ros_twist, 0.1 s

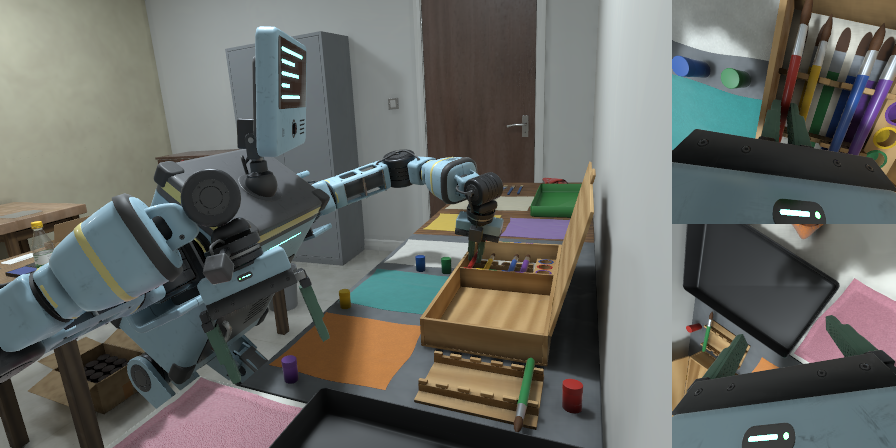R 435 -390 201, 33 0 -94, -72 -65 -25, 110. L 535 399 64, -16 27 -95, 99 -2 -17, 11. Base. Camera 759 -816 495, -45 86 -25, 89 44 -9

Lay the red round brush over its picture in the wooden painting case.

right_twist: {linear: {x: 0.000, y: 0.000, z: 0.000}, angular: {x: 0.00, y: 0.00, z: 0.00}}
right_gripper: {position: 0.110}
left_twist: {linear: {x: -0.005, y: -0.004, z: -0.057}, angular: {x: 0.00, y: 0.00, z: 0.00}}
left_gripper: {position: 0.007}
cmd_vel: {linear: {x: 0.000, y: 0.000}, angular: {z: 0.00}}
